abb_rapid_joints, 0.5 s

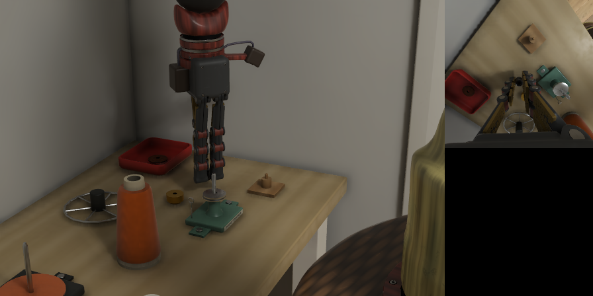R joints 30 38 28 75 0 38 -91, 602 -329 44, 0 0 -100, -87 49 0, 16. Torso joints 261. Base. Camera -81 457 496, 59 -71 -38, -77 -63 -1
MoveAbsJ [30.0,38.2,27.9,74.9,-0.1,38.4,-90.6], vmax, fine, tool0;
g_MoveTo 15.7;
Set_torso [260.6];
Set_base [0.0,0.0,0.0];

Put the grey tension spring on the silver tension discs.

MoveAbsJ [29.4,28.9,28.6,82.1,-0.1,39.7,-90.0], vmax, fine, tool0;
g_MoveTo 12.4;
